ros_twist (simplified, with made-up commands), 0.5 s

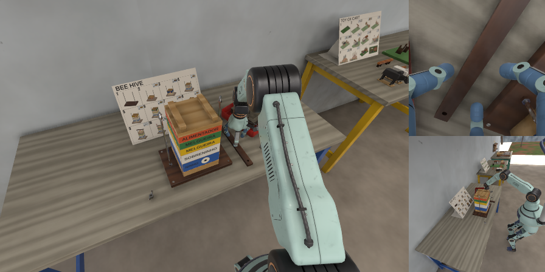R 507 -313 799, 0 0 -100, 15 99 0, 63, tips 0 -40 147, 34 20 147, -34 20 147. Base. Camera 40 167 1521, 57 -37 -74, -54 -84 0

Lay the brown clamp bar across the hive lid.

twist: {linear: {x: 0.000, y: 0.000, z: -0.077}, angular: {x: -0.02, y: 0.00, z: 0.00}}
gripper: {position: 0.063}
thumb: {thumb_x: 0.000, thumb_y: 0.000, thumb_z: 0.000}
index: {index_x: 0.000, index_y: 0.000, index_z: 0.000}
middle: {middle_x: 0.000, middle_y: 0.000, middle_z: 0.000}
cmd_vel: {linear: {x: 0.000, y: 0.000}, angular: {z: 0.000}}
